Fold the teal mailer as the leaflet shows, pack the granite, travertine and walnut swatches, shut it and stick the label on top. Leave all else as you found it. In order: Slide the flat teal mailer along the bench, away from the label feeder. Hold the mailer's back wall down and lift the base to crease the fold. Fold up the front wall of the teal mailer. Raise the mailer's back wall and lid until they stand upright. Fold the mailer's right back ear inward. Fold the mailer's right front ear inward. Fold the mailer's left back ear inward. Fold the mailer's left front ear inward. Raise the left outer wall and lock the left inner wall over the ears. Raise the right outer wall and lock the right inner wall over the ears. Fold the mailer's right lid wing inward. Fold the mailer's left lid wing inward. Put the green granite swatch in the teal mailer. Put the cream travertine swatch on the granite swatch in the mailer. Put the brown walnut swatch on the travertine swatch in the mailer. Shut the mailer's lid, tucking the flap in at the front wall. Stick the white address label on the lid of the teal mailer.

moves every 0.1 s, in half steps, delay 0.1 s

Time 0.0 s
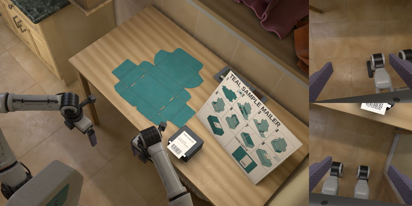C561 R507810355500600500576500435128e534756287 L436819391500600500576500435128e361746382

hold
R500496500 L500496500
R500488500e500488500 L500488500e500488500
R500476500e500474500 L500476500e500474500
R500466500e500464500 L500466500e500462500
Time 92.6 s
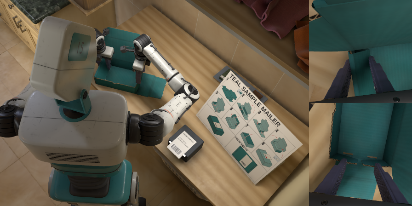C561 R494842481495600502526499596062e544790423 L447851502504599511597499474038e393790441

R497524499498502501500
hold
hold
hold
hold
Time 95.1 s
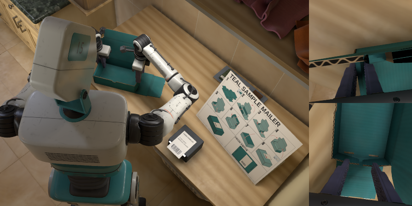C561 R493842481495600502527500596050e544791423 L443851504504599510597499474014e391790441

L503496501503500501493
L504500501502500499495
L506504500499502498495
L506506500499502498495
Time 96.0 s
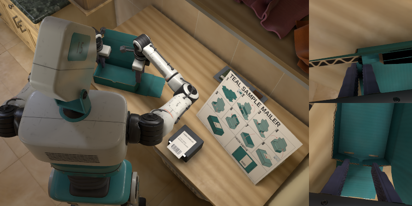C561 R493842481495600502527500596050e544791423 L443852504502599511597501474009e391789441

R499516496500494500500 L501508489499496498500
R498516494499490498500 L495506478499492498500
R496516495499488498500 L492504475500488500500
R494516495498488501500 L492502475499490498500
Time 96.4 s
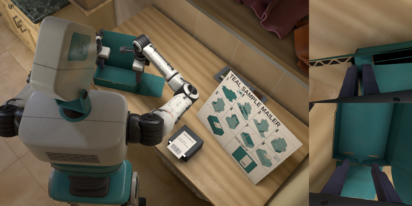C561 R493842480495600502523499597050e544791423 L441853502502599511598500478008e389792440

R496516495498492501500 L497502484499494498500
L502502493
hold
hold
R491514499500500500497 L504502499499500498508
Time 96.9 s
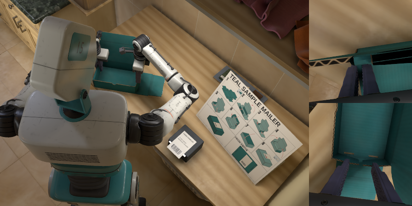C561 R493842480495600501518500598050e544790423 L440853499502599511598500483008e387794439

R483512499
R479500498501502504500
R479490498504508507500
R475486500509516516497
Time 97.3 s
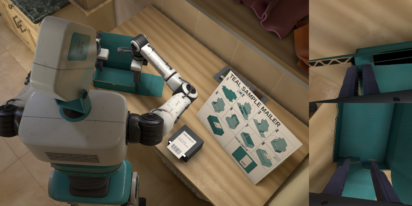C561 R490842480493600502520500598047e543791424 L441853499502599511598500482009e386794439

R466490500513520521500
R462494499516522524497
R463494501516524524500
R463494501514524525497
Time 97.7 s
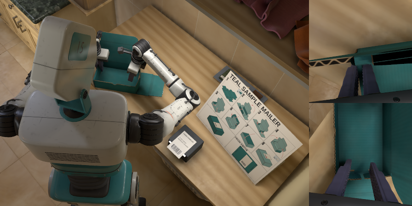C561 R481840480477596516537494593041e546796417 L441853499502599511598499482009e387794439

R458496501514524525500
R444494501515524527497
R429492501515522527500
R415492504516522524497
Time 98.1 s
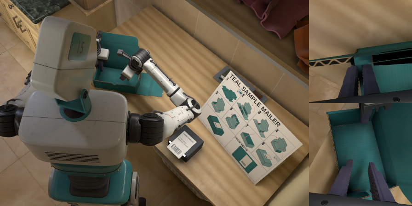C561 R470838480463588531555493584035e546803410 L441853499502599511598499483009e386794439

R405494505516524524500
R402492502514524525497
R404490503514522525500
R404490503516522524497
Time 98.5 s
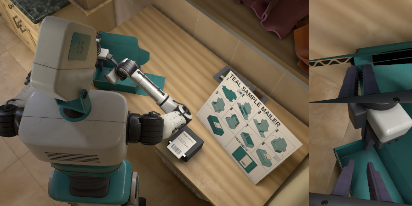C561 R452836481456577545568496573029e538810408 L441853499502599511598499483009e386794439

R411494503514522523500
R444506501509514516497
R484520501
R502524499500500500497
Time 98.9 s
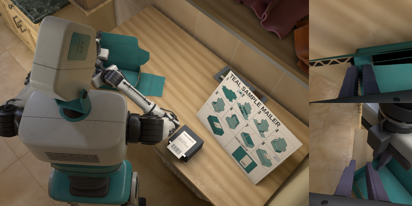C561 R436837481453567557577500564023e526819402 L440853499502599511598499483009e386794439

R504522499
R501520497500500500497 L502502499
R505524496
R508532498499500496497 L502504499
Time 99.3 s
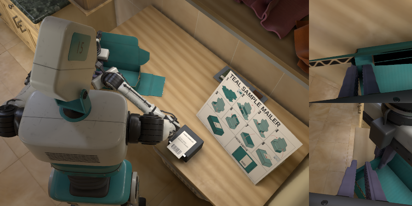C561 R436839481452566558577500564017e526819401 L441853499502599511598500483009e387794439

R508538498 L502506499
R508542499494500495497
R508544499 L502508499
hold
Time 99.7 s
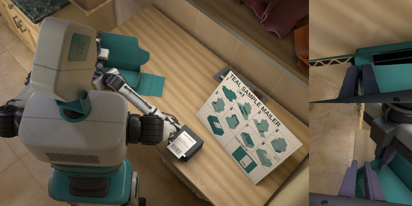C561 R436839481450563559577501564015e527820399 L441853499502599511598500483009e387794439

hold
hold
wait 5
R508530499493502490485 L502506499500500500510
R508518499 L502504499500500500509
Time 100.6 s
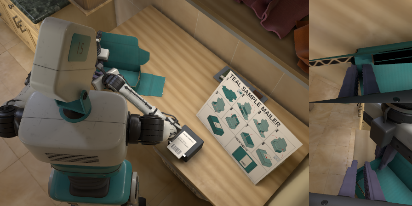C561 R436839481450563559577501564015e528820399 L441853499502599511598500483009e387794439

R507512502
R505508503 L500502500
R506516500
R505528496
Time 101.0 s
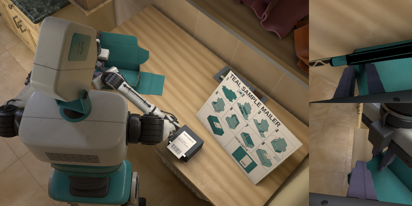C561 R436838481452566558577500563000e526819401 L441853499502599511598500483019e387794439

R505534496 L500502500
R505540496
R505546496
R505550496
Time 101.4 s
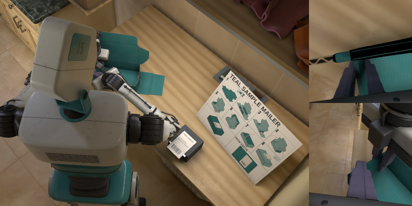C561 R436838481451563560577499564000e527820399 L441853499502599511599499483018e386794439

hold
R505548496
R505538496489500493500
R503524497
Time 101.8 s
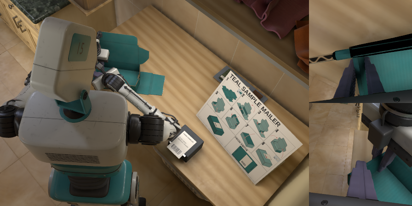C561 R436838481451563560577499564000e527820399 L441853499502599511599499483018e386794439

R502506499
R500492500
R501490502
hold
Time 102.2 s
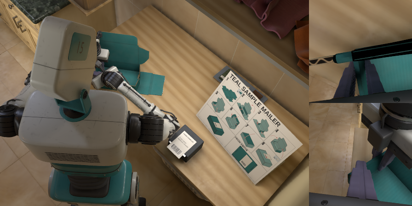C561 R436837481453567557577500564000e526819402 L441853499503599511598499483018e386794439

R500498500
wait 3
L500500500
hold
hold
L496498499500500500493
